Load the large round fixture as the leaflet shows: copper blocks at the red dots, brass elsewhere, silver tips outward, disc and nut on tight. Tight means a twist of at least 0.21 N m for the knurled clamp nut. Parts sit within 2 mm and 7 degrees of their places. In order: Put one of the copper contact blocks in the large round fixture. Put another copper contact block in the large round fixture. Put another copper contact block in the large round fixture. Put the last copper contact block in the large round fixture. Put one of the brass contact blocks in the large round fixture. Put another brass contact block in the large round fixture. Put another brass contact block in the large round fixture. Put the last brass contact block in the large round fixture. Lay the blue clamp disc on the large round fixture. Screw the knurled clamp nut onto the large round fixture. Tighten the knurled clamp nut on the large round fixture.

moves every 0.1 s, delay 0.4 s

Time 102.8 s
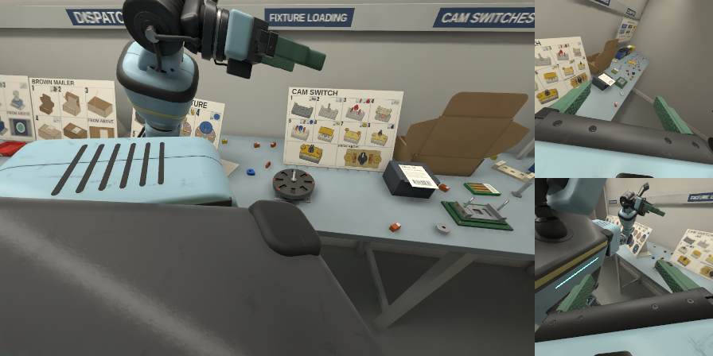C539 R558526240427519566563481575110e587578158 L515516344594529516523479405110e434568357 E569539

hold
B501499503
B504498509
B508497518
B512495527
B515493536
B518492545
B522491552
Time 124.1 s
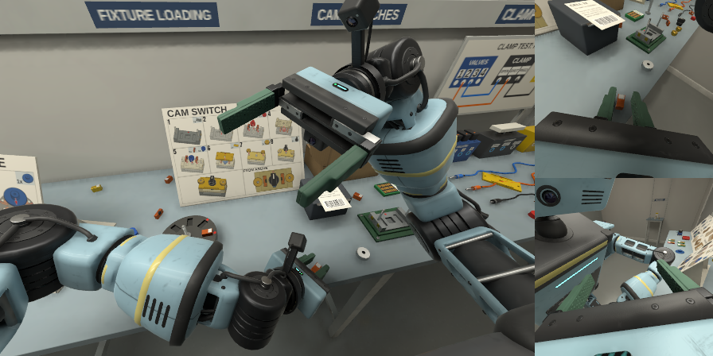C540 R496526289423519439436481575110e582578304 L528612307560555558570499428027e421560284 E488540

hold
L500499500500500500473
hold
hold
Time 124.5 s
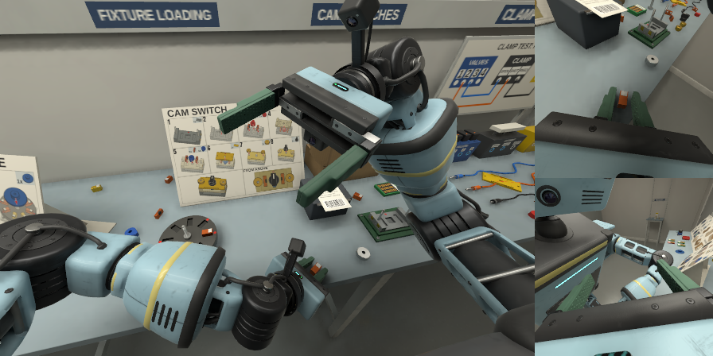C540 R496526289423519439436481575110e582578304 L528617307560555558570499428027e422564284 E488540

hold
hold
hold
L500494500
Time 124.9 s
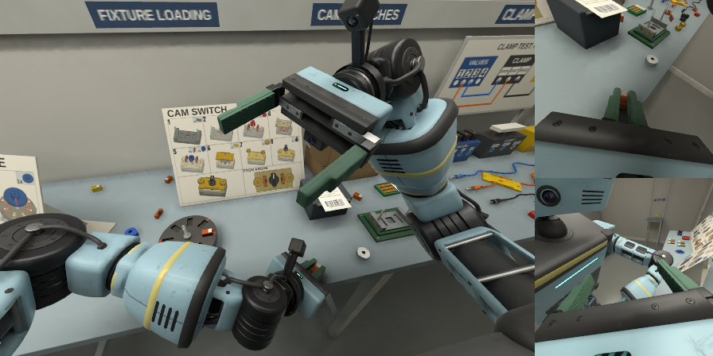C540 R496526289423519439436481575110e582578304 L528616307560555558570499428013e422564284 E488540

L498486501500499500500
L489481506499495501500
L479479513498490502500
L468478518497488503500
L459479520497488503500
L455479519497491503500
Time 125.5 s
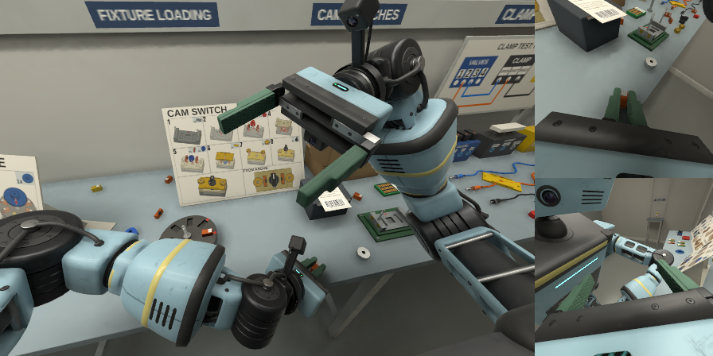C540 R496526289423519439436481575110e582578304 L528613307560555558570499429013e422562284 E488540

L453481517497494503500
L453483512497498502500
L452486508497501501500
L450490506498503501500
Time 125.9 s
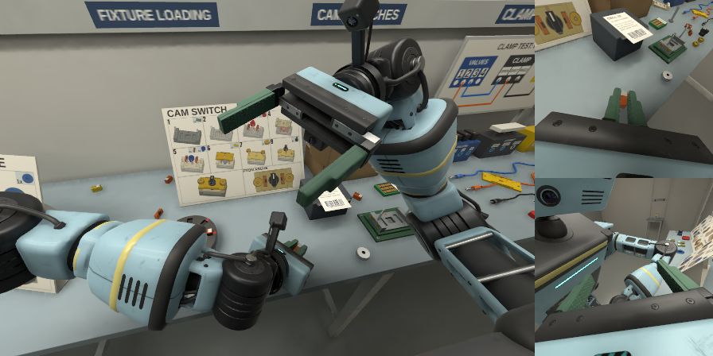C540 R496526289423519439436481575110e582578304 L515604314548559565581500441013e414553283 E488540

L450494505499505501500
L452500509501505500500
L453505514502504498500
L455509520504502497500
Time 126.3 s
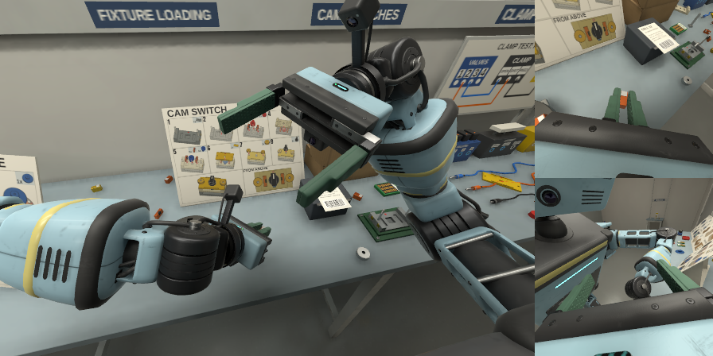C540 R496526289423519439436481575110e582578304 L493596320543564564583500444013e396542275 E488540

L458510525505499496500
L467510523505496496500
L477509517505494497500
L489505509503496498500
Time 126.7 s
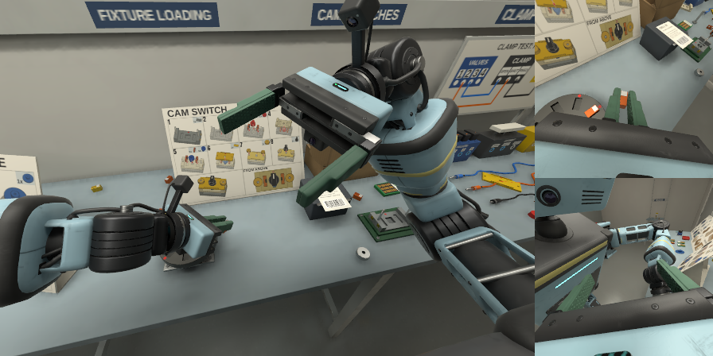C540 R496526289423519439436481575110e582578304 L472596324548563562579500439013e378539261 E488540

L497501503
hold
hold
L498507501500498500500
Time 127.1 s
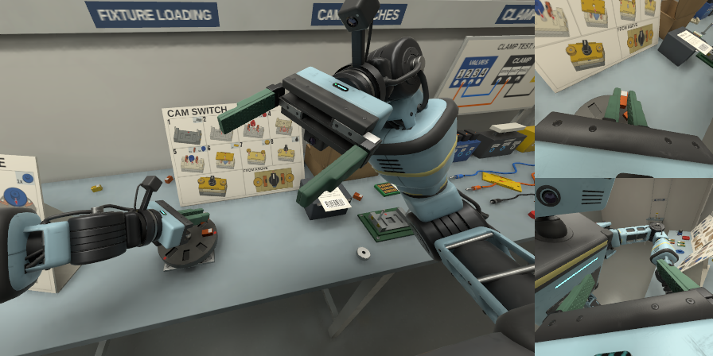C540 R496526289423519439436481575110e582578304 L457601334548555568582500442013e372545253 E488540

L497513502500496500500
L498512501
L499508500
L500506500
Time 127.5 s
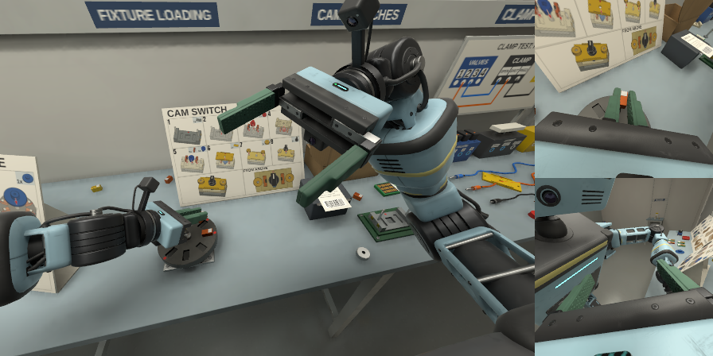C540 R496526289423519439436481575110e582578304 L456601335547555569583500444013e371546253 E488540

L500505500
L500505500
L500505500
L500505500500500500500
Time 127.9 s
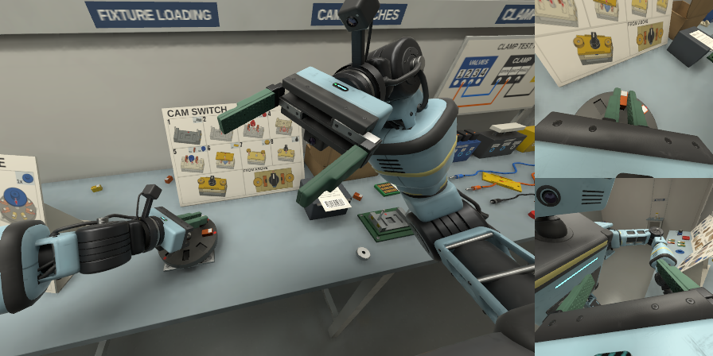C540 R496526289423519439436481575110e582578304 L455606335545555571584500446013e371551253 E488540

hold
hold
L500500500500500500510
L500500500500500500507
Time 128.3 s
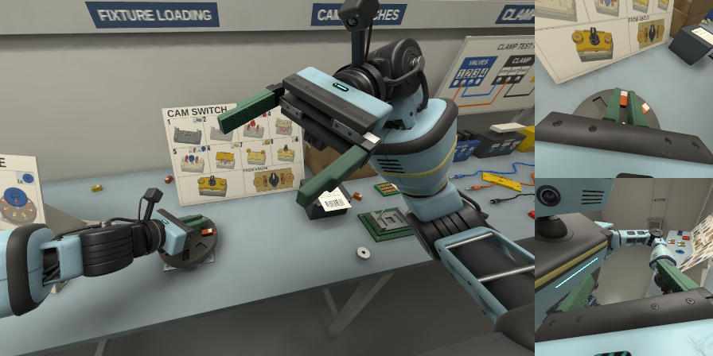C540 R496526289423519439436481575110e582578304 L455609335545555571584500446013e371553253 E488540

hold
hold
hold
hold
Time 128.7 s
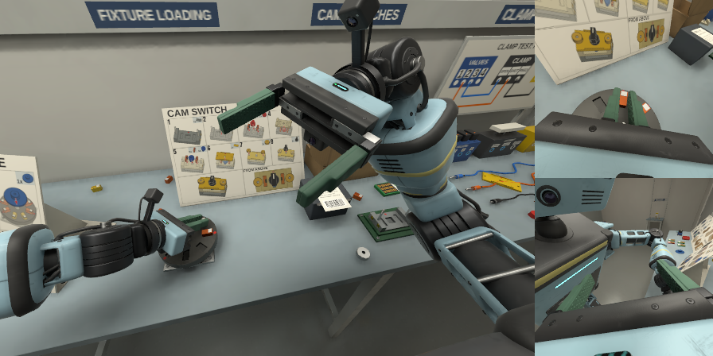C540 R496526289423519439436481575110e582578304 L455609335545554571584500446021e371553253 E488540

L500494500
L501486501
L503478503499500501500
L507474505498501502500
L509474507498501501500
L508479509498500501500
L505488506
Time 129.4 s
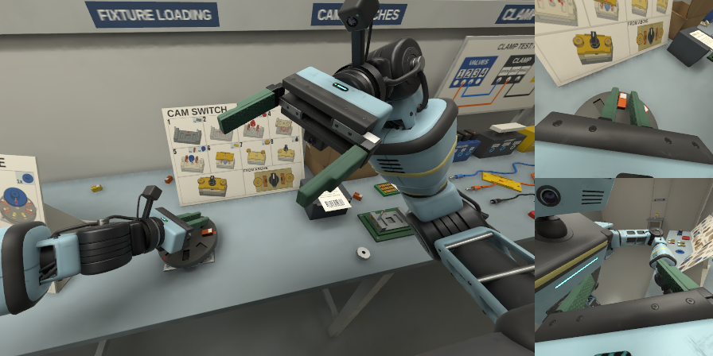C540 R496526289423519439436481575110e582578304 L455606335545554571584500446020e371551253 E488540

L502496502
hold
hold
R500499500 L500499500
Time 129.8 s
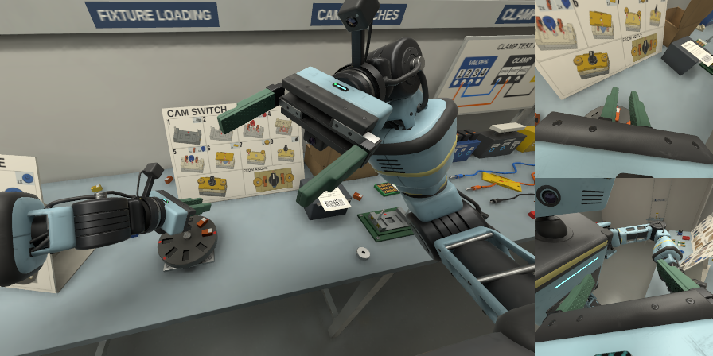C540 R496526289423519439436481575110e582578304 L458595338545557569584500446020e374540257 E488540

R500494499e499494500 L500493500e501494499
R500485498501500500500e499485497 L499483501501500500500e502484497
R501476497e500475495 L499474501e504474496
R501472498501500500500e500471494 L500470500501500500500e505468495
R500473499501500500500e499472494 L501471499e506466495
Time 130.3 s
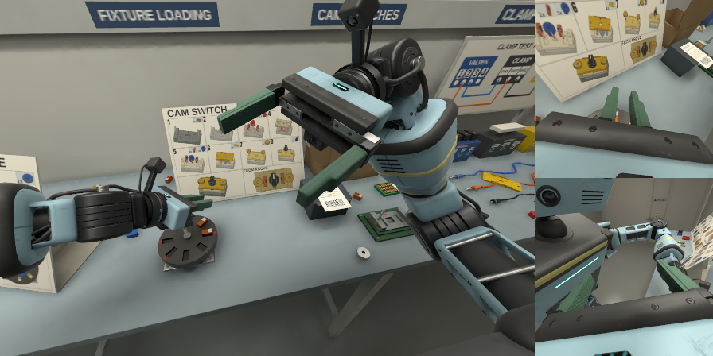C540 R496526289423519439436481575110e582578304 L459593339545557569584500446020e375539257 E488540

R500478499e500475492 L500478500e507470495
R500482500e501478490 L500482500e509471495
R500484501e501479488 L500485500e511470495
R499490503499500500500e502482485 L500492499499500500500e513473496
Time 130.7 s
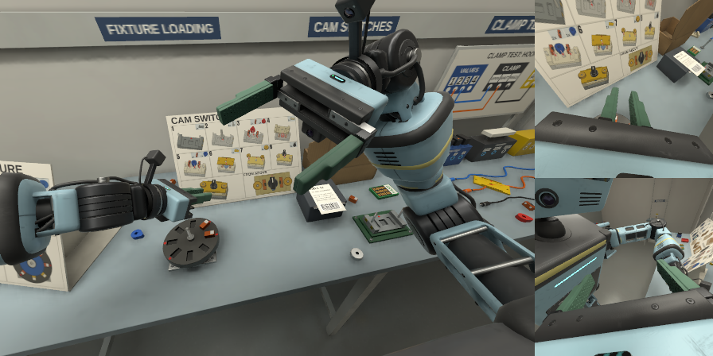C540 R495524292423519439436480574110e580576307 L458591343545556570584501446020e375537260 E488540

R499500505498500500500e502492488 L499504499498500500500e511484499
R499504504498500499500 L499507500
hold
hold
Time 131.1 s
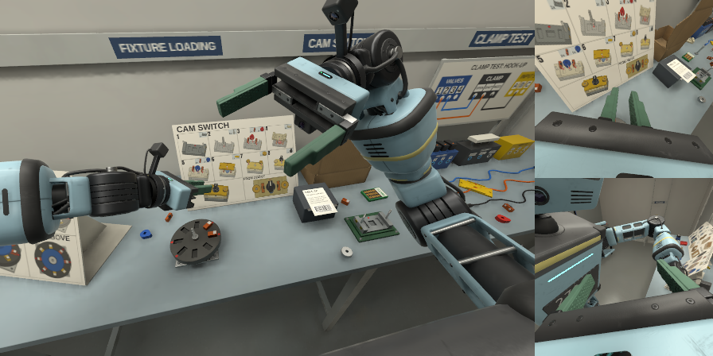C540 R494526300423520439436479574110e579576311 L456592351545556570584501446020e378534265 E488540

hold
hold
B498498504
B495493511
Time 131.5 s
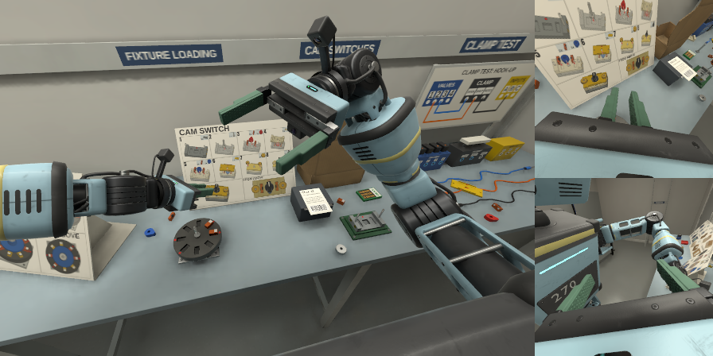C540 R493531306423519439436482575110e578579312 L455599355545557569584500446020e380534269 E488540

B491487520
B487481528
B484476535
B482472541
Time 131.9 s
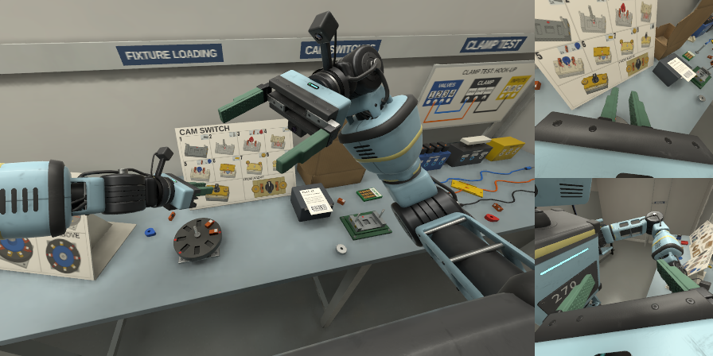C540 R493530306423519439436481574110e579578312 L455598355545557569584500446020e380534269 E488540

B481469546
B479466550
B478464552
B477463554
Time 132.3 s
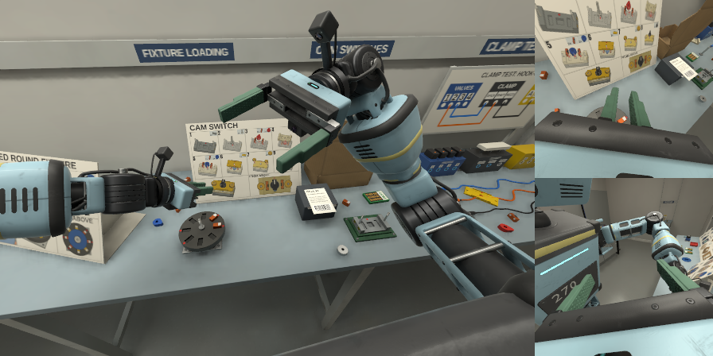C540 R493530306423519439436481574110e579578312 L455598355545557569584500446020e380534269 E488540

B478464553
B479466551
B480468548
B481470544
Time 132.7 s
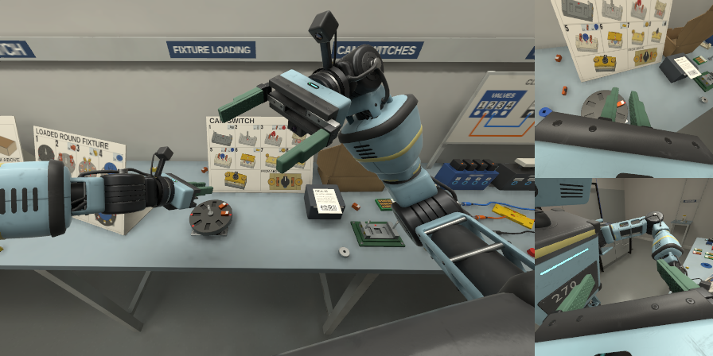C540 R493530306423519439436481574110e579578312 L455598355545557569584500446020e380534269 E488540

B483474539
B486479532
B490484524
B493489516
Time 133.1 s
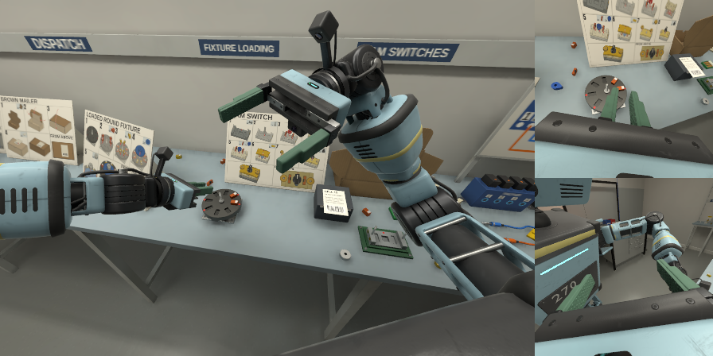C540 R493530306423519439436481574110e578578312 L455598355545557569584500446020e379534269 E488540

B497495508
hold
hold
hold
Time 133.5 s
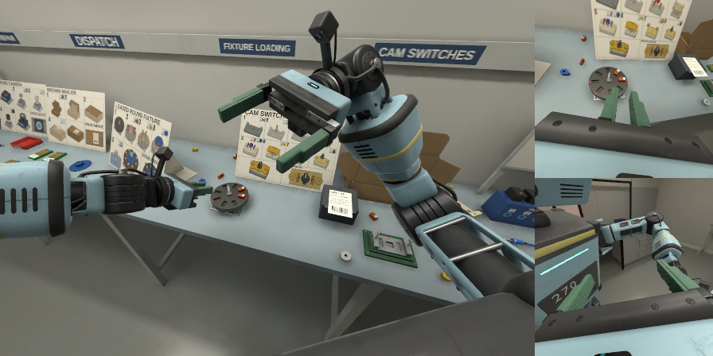C540 R493530306423519439436481574110e578578313 L455597355545557569584500446020e379534270 E488540

hold
hold
hold
hold
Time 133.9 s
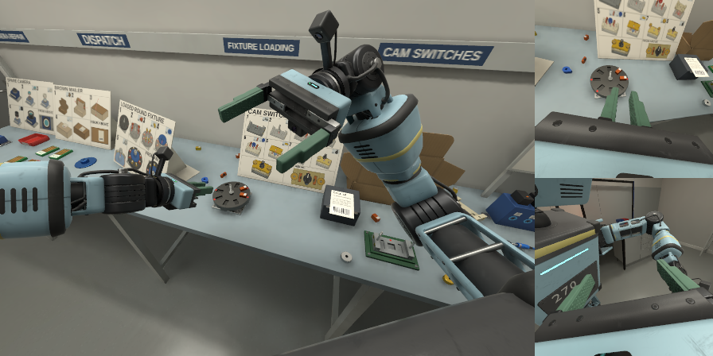C540 R493530306423519439436481574110e579578312 L455598355545557569584500446020e380534269 E488540

R506505513495503501460
R514511525490505501460
R520515531487506503460
R521515532486507505460
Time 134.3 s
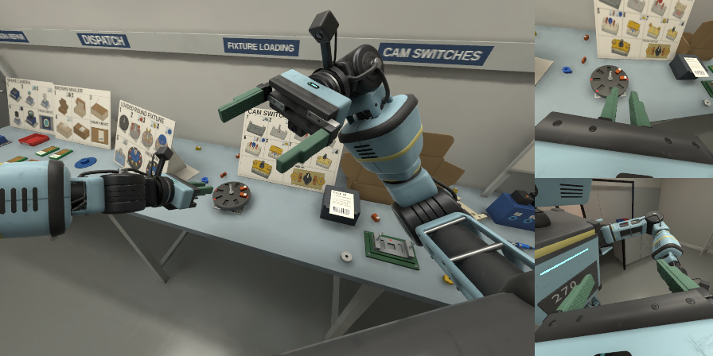C540 R493530306423519439436481574110e578578312 L455597355545557569584500446020e379534269 E488540

R518514527485507507465
R514510519486507509500
R510506513487506511500
R508503508488506512500
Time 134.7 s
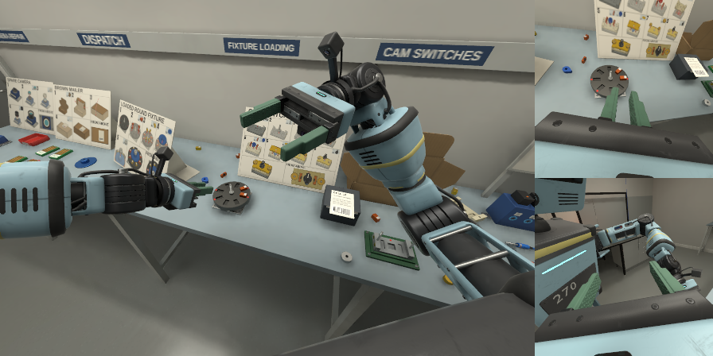C540 R498534315419509442441489580079e583584309 L455598355545557569584500446020e379534269 E488540

R505502506488506513500
R504501505488507512500
R503501505488508511500
R503501507488509510500
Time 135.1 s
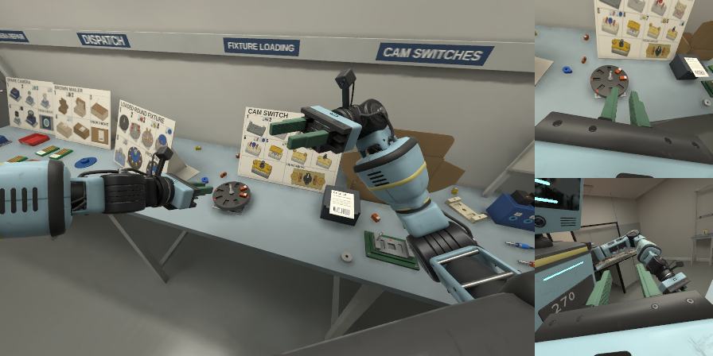C540 R505538324414486451451500587044e587594301 L455597355545557569584500446020e379534269 E488540

R504502508487510509500
R505503510487511507500
R505505512487512505500
R506506513487512504500
